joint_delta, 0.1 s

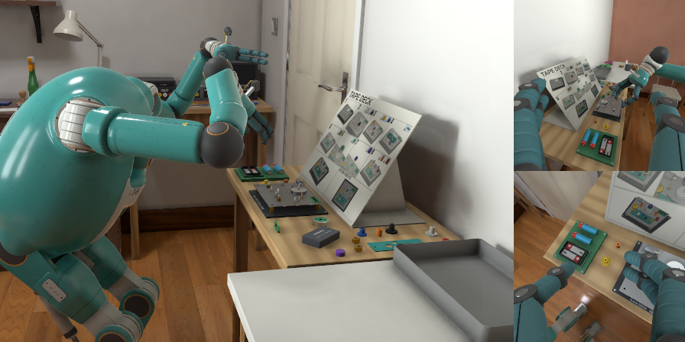R joints 109 46 -47 126 -108 83 -36, 446 71 161, 36 54 -76, 76 -65 -10, 62, tips 0 -40 146, 12 39 146, -12 39 146. L joints 20 66 67 121 -49 69 -110, 384 330 334, 56 -82 -7, -83 -56 0, 126, tips 0 75 145, 12 -74 147, -12 -74 147. Torso joints 333. Base. Camera 559 -1423 497, -7 96 -28, 100 8 2

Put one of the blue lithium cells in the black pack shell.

R572371408382441568593510t500494500i500505500m500505500 L500499500500500500500500 B500500500
